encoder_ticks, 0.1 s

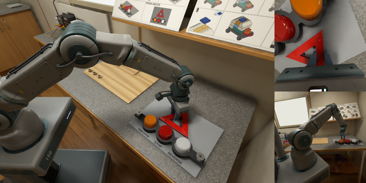R joints -11 56 3 69 -3 56 -5, 687 135 801, 0 -1 -100, -33 94 -1, 24. Torso joints 455. Base. Camera 559 -288 1355, -7 73 -68, 100 5 -5
1923,2680,2078,2832,2010,2685,1994,24,455,0,0,2048

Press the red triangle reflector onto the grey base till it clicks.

1923,2685,2078,2832,2010,2682,1994,16,454,0,0,2048
